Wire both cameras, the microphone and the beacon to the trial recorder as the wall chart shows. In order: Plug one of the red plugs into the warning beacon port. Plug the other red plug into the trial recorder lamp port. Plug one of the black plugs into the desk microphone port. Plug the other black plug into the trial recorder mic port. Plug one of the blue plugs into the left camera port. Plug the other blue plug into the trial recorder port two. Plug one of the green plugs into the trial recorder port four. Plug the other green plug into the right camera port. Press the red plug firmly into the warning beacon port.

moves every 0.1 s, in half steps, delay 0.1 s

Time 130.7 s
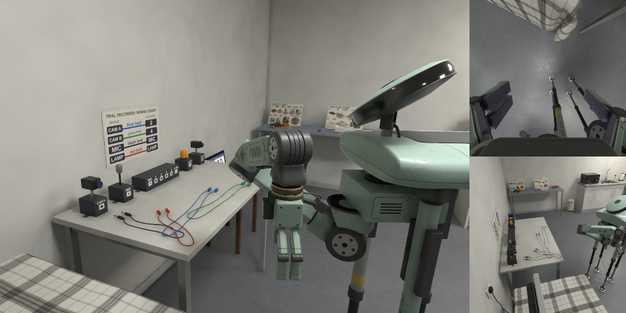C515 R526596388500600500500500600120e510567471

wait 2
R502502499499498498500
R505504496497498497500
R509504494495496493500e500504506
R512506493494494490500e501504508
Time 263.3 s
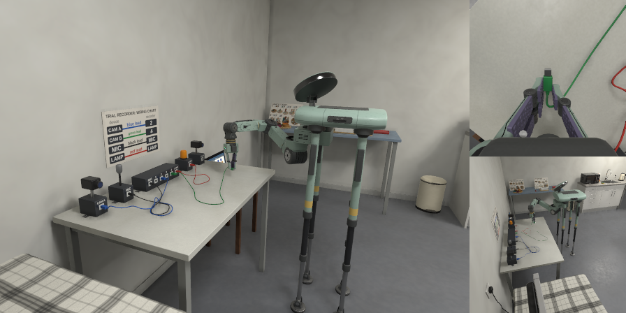C515 R497637699504599491411500455015e563582763

R488500520500524500500
hold
hold
hold
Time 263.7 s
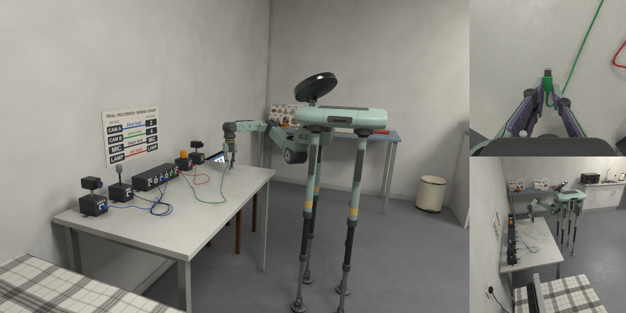C515 R495637703503599490405500469015e564583764

R492500512497516499500
R484500526497534499500
R481500533497540499500
R483498533498538501500e516490502
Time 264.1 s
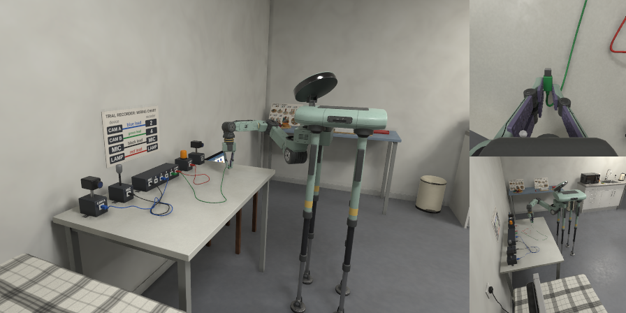C515 R493637706502599488401500484015e565583765

R482498531498540501500e515498505
R482500531498540501500e506520509
R480500532498538501500e506520509
R480500532500540500500
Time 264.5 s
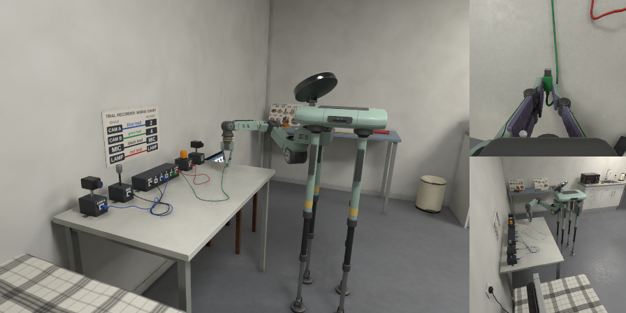C515 R489637713498599486401500514015e568584766

R484498530500538500500
R482498531499538503500
R480500532499538503500
R480500532498540501500e508490499
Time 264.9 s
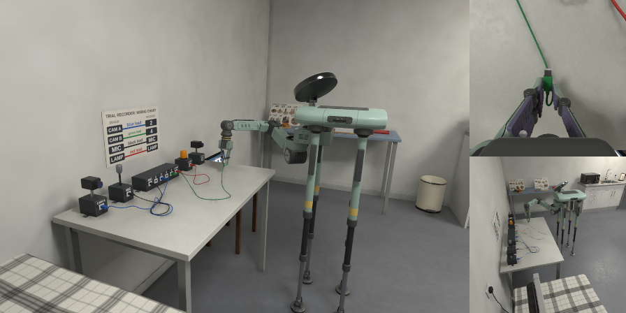C515 R485636720494599487409500542015e570584767

R481500533498540501500e510486498
R483500533499538503500
R482498531499540503500
R482498531501540502500e498518505
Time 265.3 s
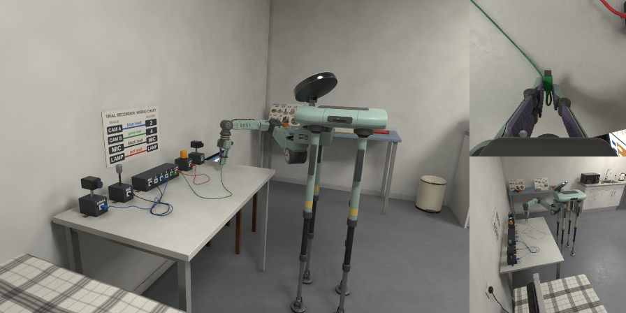C515 R481636727489599488426500567015e572583767

R480498532501540502500
R481500533498540501500
R482500531499538503500
R481500533499540503500
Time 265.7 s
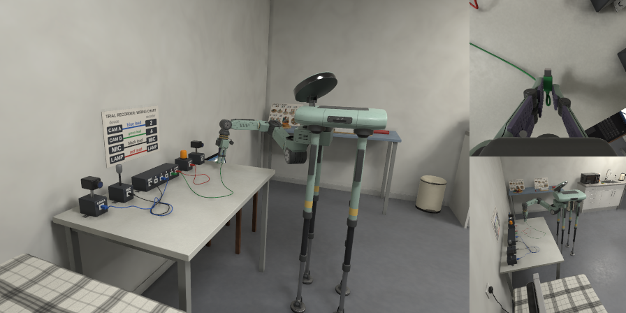C515 R477636734485598491449500586015e571585767

R482500531501538502500
R482500531501538502500e498484494
R482498531501540502500e497492497
R483498533499540503500e493514503
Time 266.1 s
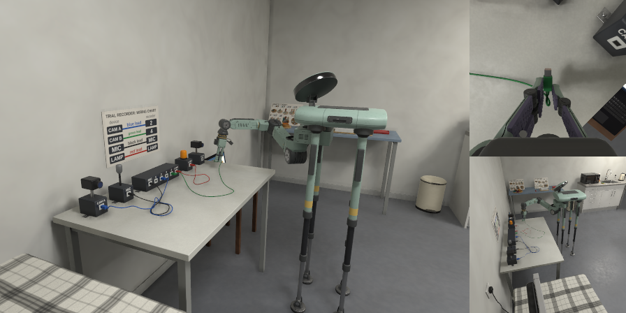C515 R473636741482598496477500597015e571583766

R483500533499538503500e490516502
R479500534501542502500e488502496
R470504544501554504500e481490490
R460510557501564504500e473490487
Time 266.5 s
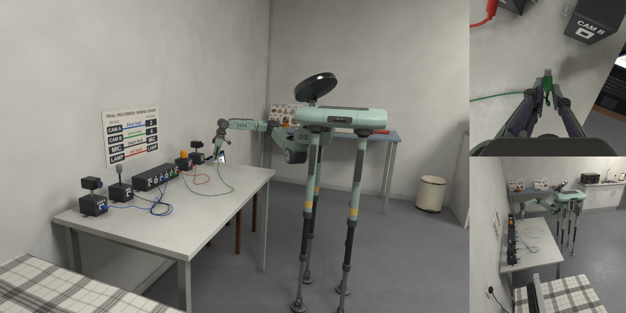C515 R468636748480598502509500600015e569584766

R459522549501548504500e466504490
R463530532501526502500e469512493
R478522515501510502500
R493508505
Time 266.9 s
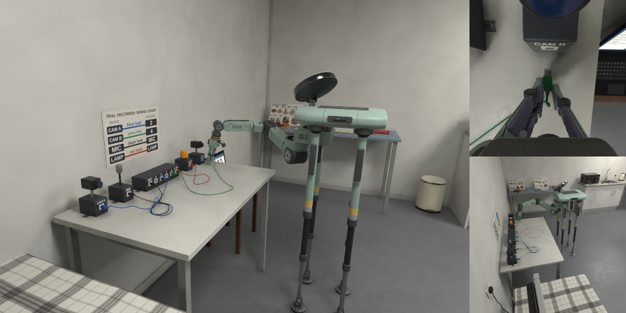C515 R460641758480598508539500592015e562585764

hold
R500500500
R496500501500500500507
R486500508
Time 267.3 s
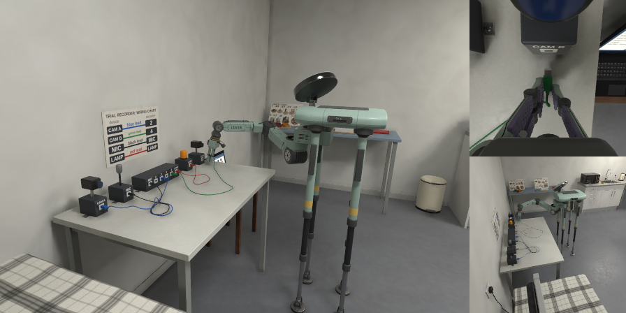C515 R460641758480598508539500592015e562585764

R475500512
R470500512501500497500
R474500510
R481500507
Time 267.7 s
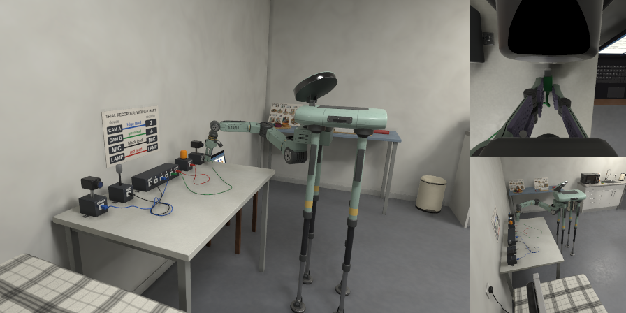C515 R454641760481598508539500592015e557587762

R488498507
R494490502
R496484501
R494484502
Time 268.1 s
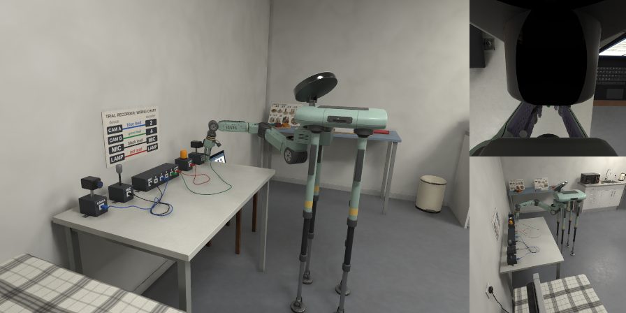C515 R453641761481598508539499592016e554587761

R494492502501502502490
R490498506501502504500
R486502508502500506500
R482502509503500507500e499498498
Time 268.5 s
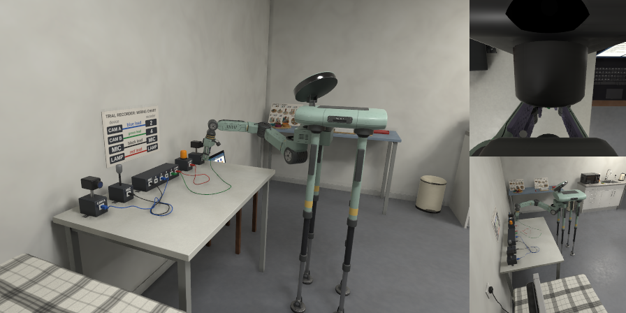C515 R451640762481598509539500592015e553587760

R482502509
R486500508
R490500506
hold
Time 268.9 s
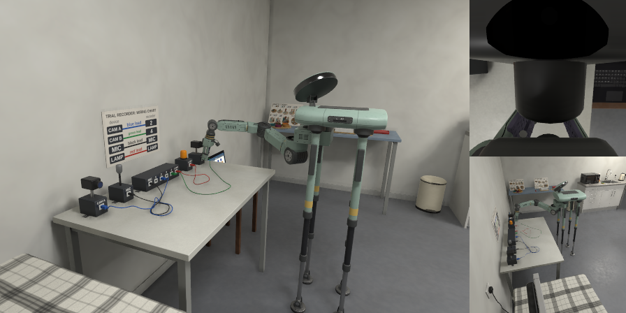C515 R450640762480598509539500592015e552587760

hold
R493500505
R497500503501500502500
R501500502500500500500
R504500499
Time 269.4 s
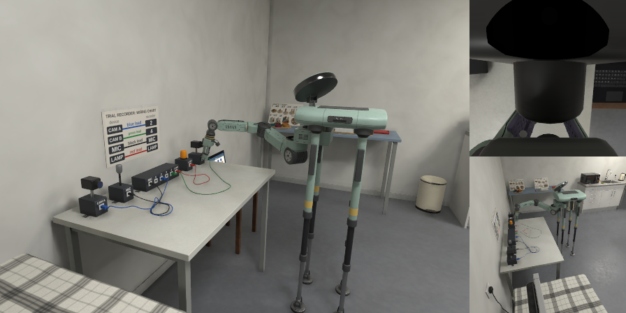C515 R450640762480598509539500592015e553587760

R504500499500502500500
hold
R504500499499500498500
hold
R504500499499500498517
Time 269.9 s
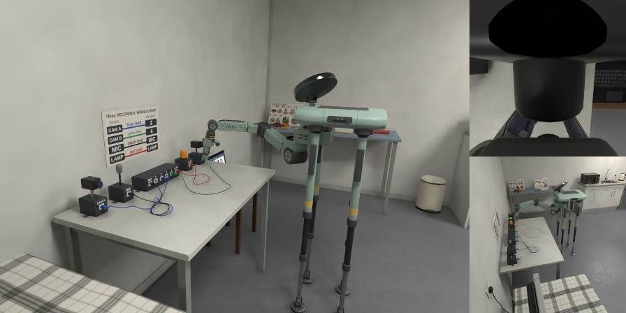C515 R450640762479597509539500592015e553587760

hold
hold
R500500500
hold
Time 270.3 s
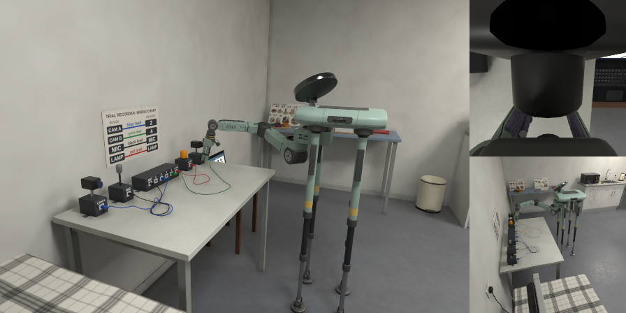C515 R451640762480598509539500592032e553587760

hold
R502496499
R509478496
R520456492499500498507
R536436483497500493500
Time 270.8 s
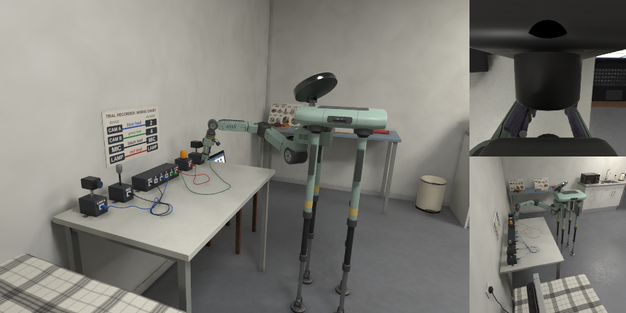C515 R451638762480598509539500592032e554586760

R551430477495500487519e517476500
R564432472493500481500e517478500
R570446470489500477517e514478497
R561460476491500478500
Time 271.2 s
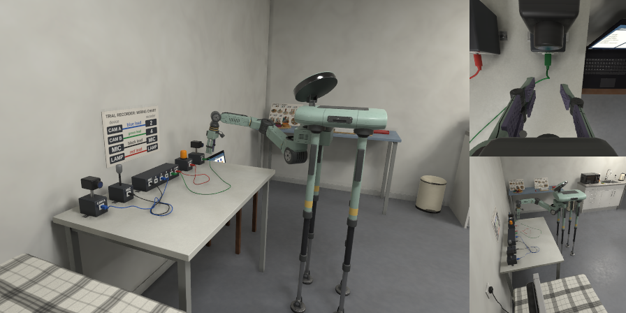C515 R462623757488599505539500592050e558581760

R545472482493500483500
R522488491
R507498497
R502500499499500496500
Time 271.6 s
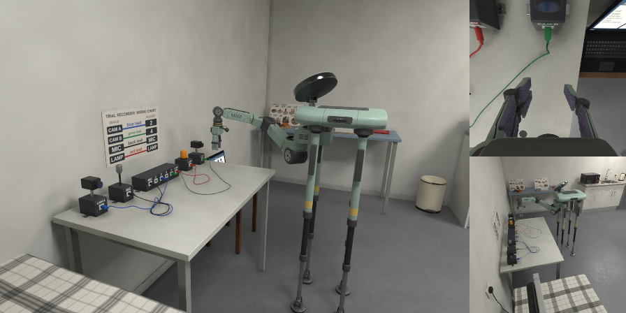C515 R472617753499600501539500592060e560578760

hold
hold
R477508481500500500497
R454516460501500502490
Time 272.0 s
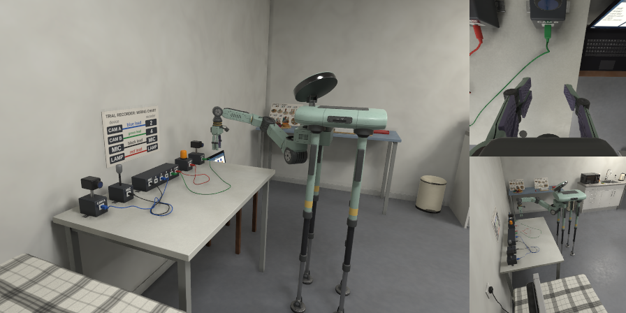C515 R472617753501600500539500592060e559578760

R433524440e437506467
R422526430500502500492e424508455
R415526422e416514445
R412530421501500502491e415520439
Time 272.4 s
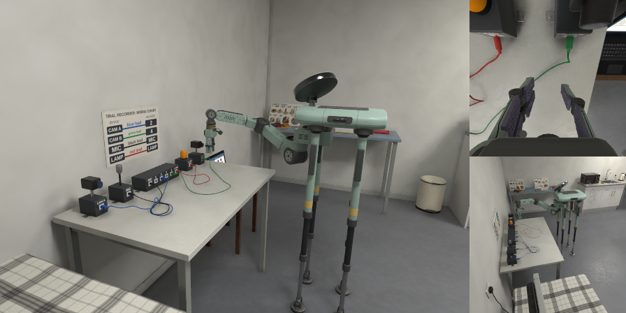C515 R459621742501600500539500592046e546579753

R414528425e421518430
R421526432501500502495
R436530452
R452532478
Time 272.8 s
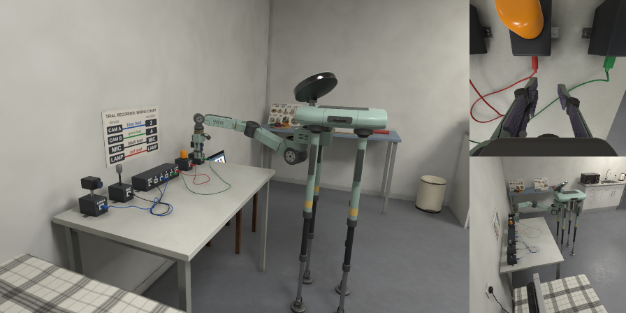C515 R441627725501600500539500592036e528584738

R475520497
hold
hold
R500500500
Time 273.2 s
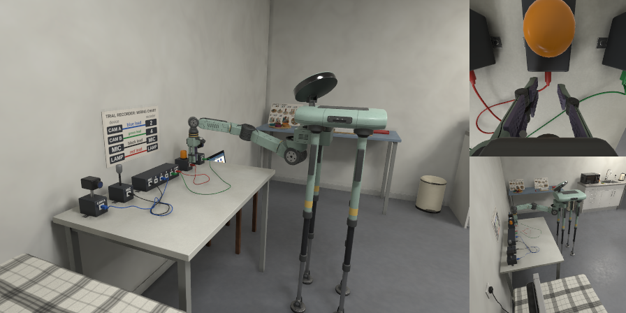C515 R434632723501600500539500592036e523587732

R498504501500500500493
R494518502
R491532504
R493538503499500503500
